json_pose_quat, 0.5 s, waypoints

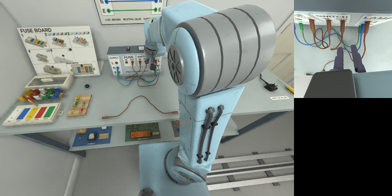R 538 125 1005, 39 10 -91, 25 -97 0, 19. Camera 16 178 1330, 62 -5 -78, -9 -100 0
{"arm": {"position": [0.538, 0.125, 1.005], "rotation": [0.026, -0.970, -0.126, -0.205], "gripper": 0.019}}

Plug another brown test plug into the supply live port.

{"arm": {"position": [0.435, 0.219, 1.008], "rotation": [0.082, -0.900, -0.383, -0.193], "gripper": 0.022}}
